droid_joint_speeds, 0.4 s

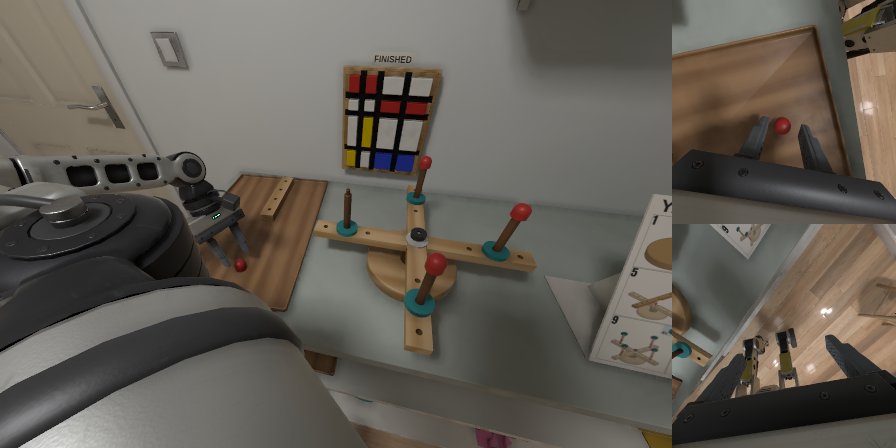R joints 115 50 -92 116 -68 98 -112, 362 -178 269, 0 0 -100, 0 -100 0, 110. L joints 86 127 -107 111 106 -72 81, 158 494 54, 8 -33 -94, -97 -24 0, 42. Torso joints 391. Base. Head 49 41. Camera 95 64 472, 49 57 -66, 76 -65 0

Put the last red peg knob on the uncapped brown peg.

[0.00, 0.00, 0.00, 0.00, 0.00, 0.00, 0.00, 0.00, 0.01, -0.09, -0.23, -0.08, -0.03, 0.21, -0.05, 0.62, 0.000, 0.000, 0.000, 0.000, 0.00, 0.00]
